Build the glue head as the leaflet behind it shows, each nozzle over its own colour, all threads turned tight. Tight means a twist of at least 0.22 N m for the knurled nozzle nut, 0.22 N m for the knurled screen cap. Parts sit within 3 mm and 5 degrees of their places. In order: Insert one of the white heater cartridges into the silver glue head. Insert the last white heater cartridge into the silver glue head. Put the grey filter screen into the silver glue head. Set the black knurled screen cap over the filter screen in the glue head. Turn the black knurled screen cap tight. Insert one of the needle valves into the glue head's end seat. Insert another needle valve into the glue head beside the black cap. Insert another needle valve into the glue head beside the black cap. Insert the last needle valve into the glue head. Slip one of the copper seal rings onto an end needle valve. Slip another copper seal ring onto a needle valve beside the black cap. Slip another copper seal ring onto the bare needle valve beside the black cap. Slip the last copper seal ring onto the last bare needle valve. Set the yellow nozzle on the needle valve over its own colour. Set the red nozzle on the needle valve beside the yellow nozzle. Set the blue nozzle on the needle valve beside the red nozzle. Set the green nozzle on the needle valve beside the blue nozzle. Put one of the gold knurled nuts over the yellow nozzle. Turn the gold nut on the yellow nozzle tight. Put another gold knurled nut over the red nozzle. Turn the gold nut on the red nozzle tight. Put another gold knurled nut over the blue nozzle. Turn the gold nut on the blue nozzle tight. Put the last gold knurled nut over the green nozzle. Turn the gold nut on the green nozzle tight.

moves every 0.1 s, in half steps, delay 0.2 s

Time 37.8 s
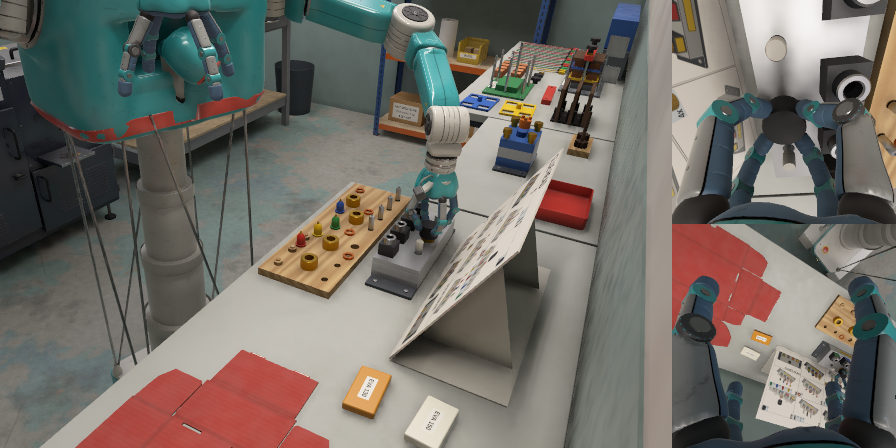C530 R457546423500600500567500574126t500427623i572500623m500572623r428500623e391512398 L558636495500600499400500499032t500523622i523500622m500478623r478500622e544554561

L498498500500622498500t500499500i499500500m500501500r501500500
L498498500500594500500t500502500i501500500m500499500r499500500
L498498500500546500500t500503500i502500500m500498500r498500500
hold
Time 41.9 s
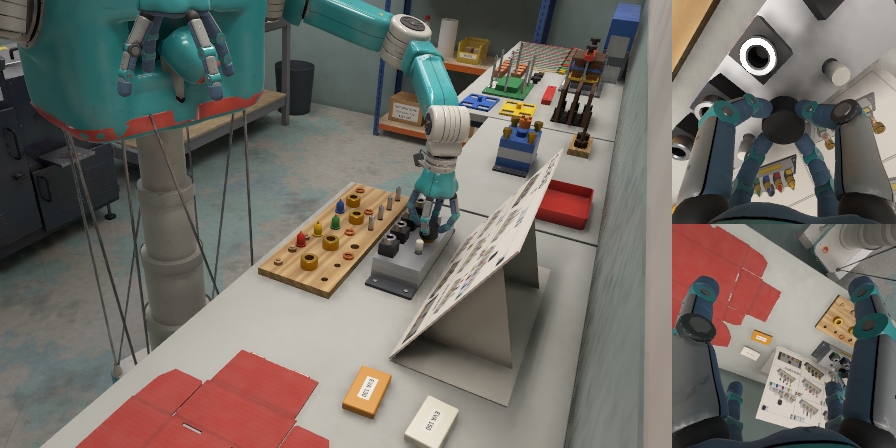C530 R457546423500600500567500574126t500427623i572500623m500572623r428500623e391511398 L558636496500600500562500578032t500522623i523500623m500477623r477500622e542559562

L498496502500622498500
L498496502500622500500
L498496502500622500500
L498496502500622500500e502488498
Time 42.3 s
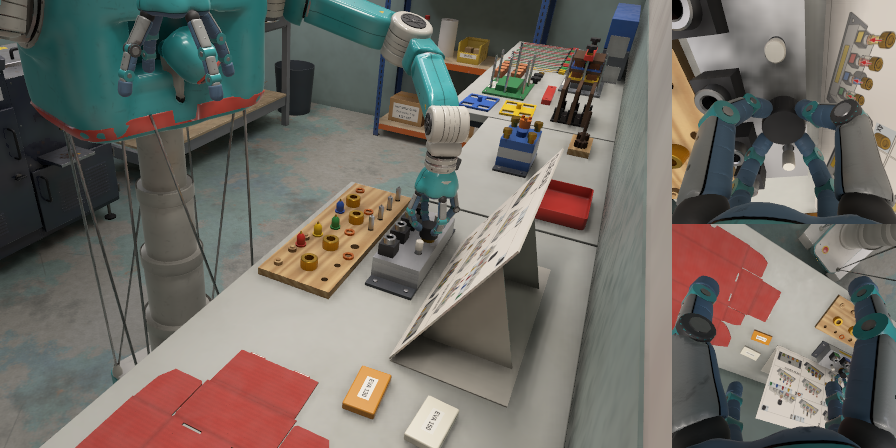C530 R457546423500600500567500574126t500427623i572500623m500572623r428500623e391511398 L558636496500600500599500512032t500522623i523500623m500477623r477500622e543558562

L498496502500622500500t500489495i483499493m500518492r517499493
L498496502500622500500t500487494i481499491m500520490r519499492
L498496502500622498500t500485493i479499490m500523489r521499490
L498496502498622498500t500484493i478499489m500524488r522499489
